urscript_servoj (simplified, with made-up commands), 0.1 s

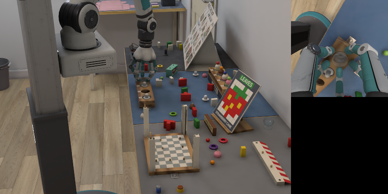R joints -34 38 124 8 24 60, 375 228 51, -11 -1 -99, 83 -56 -8, 49, tips 0 -32 146, 32 -10 146, 20 27 146, -19 26 147, -31 -10 147. Torso joints 751. Base. Camera -185 -1430 756, 29 86 -42, 94 -34 -3
servoj([-0.5898, 0.6580, 2.1656, 0.1373, 0.4113, 1.0503])
rq_move(177)
set_thumb([0.000, -0.032, 0.146])
set_index([0.032, -0.010, 0.146])
set_middle([0.020, 0.027, 0.146])
set_ring([-0.019, 0.026, 0.147])
set_little([-0.031, -0.010, 0.147])
set_torso([0.751])
set_base([0.000, 0.000, 0.0000])

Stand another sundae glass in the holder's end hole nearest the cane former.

servoj([-0.5880, 0.6229, 2.1782, 0.1307, 0.4338, 1.0558])
rq_move(178)
set_thumb([0.000, -0.031, 0.146])
set_index([0.029, -0.010, 0.147])
set_middle([0.020, 0.027, 0.147])
set_ring([-0.018, 0.025, 0.147])
set_little([-0.029, -0.010, 0.147])
